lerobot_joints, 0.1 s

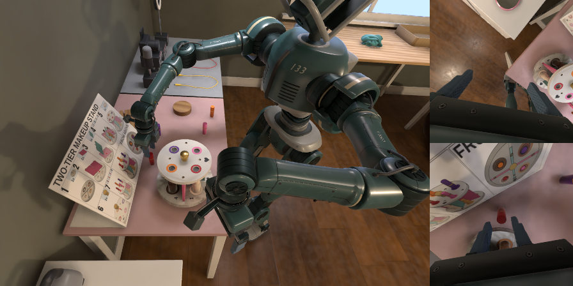R joints 80 19 -99 60 -93 75 83, 573 -134 93, 0 -1 -100, -65 -76 1, 39. L joints 107 53 -99 82 -80 97 -151, 514 339 324, 0 0 -100, 0 -100 0, 110. Torso joints 442. Base. Camera 664 507 836, -35 -57 -74, -89 45 8
{"right_j1.pos": 80.0, "right_j2.pos": 18.9, "right_j3.pos": -99.2, "right_j4.pos": 59.9, "right_j5.pos": -92.5, "right_j6.pos": 74.8, "right_j7.pos": 83.0, "right_grip.pos": 36, "left_j1.pos": 107.4, "left_j2.pos": 53.2, "left_j3.pos": -98.6, "left_j4.pos": 82.3, "left_j5.pos": -80.5, "left_j6.pos": 96.6, "left_j7.pos": -151.1, "left_grip.pos": 100, "t1.pos": 441.6, "forward.pos": 0.0, "left.pos": 0.0, "turn_left.pos": 0.0}

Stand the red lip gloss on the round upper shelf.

{"right_j1.pos": 77.8, "right_j2.pos": 18.0, "right_j3.pos": -99.7, "right_j4.pos": 57.6, "right_j5.pos": -93.4, "right_j6.pos": 72.6, "right_j7.pos": 81.9, "right_grip.pos": 36, "left_j1.pos": 107.4, "left_j2.pos": 53.2, "left_j3.pos": -98.6, "left_j4.pos": 82.3, "left_j5.pos": -80.5, "left_j6.pos": 96.6, "left_j7.pos": -151.1, "left_grip.pos": 100, "t1.pos": 441.6, "forward.pos": -0.1, "left.pos": -0.1, "turn_left.pos": 0.0}
